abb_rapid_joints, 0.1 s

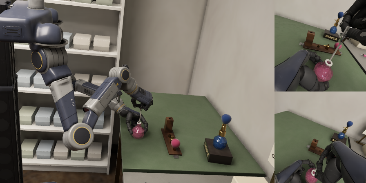R joints 53 39 -73 117 24 -82 55, 489 -134 157, 11 33 -94, 98 -20 5, 2, tips 17 34 106, 18 56 108, 7 45 63, -10 43 56, -22 42 51. L joints 24 20 -72 82 16 -26 71, 487 -129 29, 3 -82 -58, -100 -4 0, 52, tips 16 -12 124, 24 -79 125, 7 -79 125, -10 -43 56, -22 -42 51. Torso joints 590. Base. Camera 92 -1174 697, 31 87 -38, 95 -28 11
T_ROB_R: MoveAbsJ [53.5,38.9,-72.9,117.3,23.7,-82.1,55.3], vmax, fine, tool0;
T_ROB_R: g_MoveTo 1.8;
T_ROB_R: Set_thumb [17.5,33.9,106.3];
T_ROB_R: Set_index [18.4,56.2,108.4];
T_ROB_R: Set_middle [6.6,45.2,62.7];
T_ROB_R: Set_ring [-10.0,43.1,55.6];
T_ROB_R: Set_little [-21.9,42.1,51.1];
T_ROB_L: MoveAbsJ [23.6,20.3,-71.9,81.7,15.9,-25.7,70.8], vmax, fine, tool0;
T_ROB_L: g_MoveTo 52.0;
T_ROB_L: Set_thumb [15.7,-12.3,124.5];
T_ROB_L: Set_index [23.8,-79.3,125.1];
T_ROB_L: Set_middle [6.8,-79.2,125.2];
T_ROB_L: Set_ring [-9.9,-42.8,55.9];
T_ROB_L: Set_little [-22.1,-42.2,50.9];
Set_torso [590.1];
Set_base [0.0,0.0,0.0];

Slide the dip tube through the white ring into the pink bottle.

T_ROB_R: MoveAbsJ [56.6,35.2,-76.2,116.7,20.6,-78.8,53.4], vmax, fine, tool0;
T_ROB_R: g_MoveTo 0.0;
T_ROB_R: Set_thumb [17.2,38.7,103.4];
T_ROB_R: Set_index [20.1,49.3,104.7];
T_ROB_R: Set_middle [6.6,45.3,62.8];
T_ROB_R: Set_ring [-10.2,43.4,55.4];
T_ROB_R: Set_little [-21.5,42.1,51.1];
T_ROB_L: g_MoveTo 37.5;
T_ROB_L: Set_thumb [18.9,-45.4,117.4];
T_ROB_L: Set_index [22.5,-62.9,122.2];
T_ROB_L: Set_middle [6.2,-62.8,121.0];
T_ROB_L: Set_ring [-10.0,-43.0,55.8];
T_ROB_L: Set_little [-21.5,-41.8,50.9];
Set_base [-0.2,-0.1,0.0];
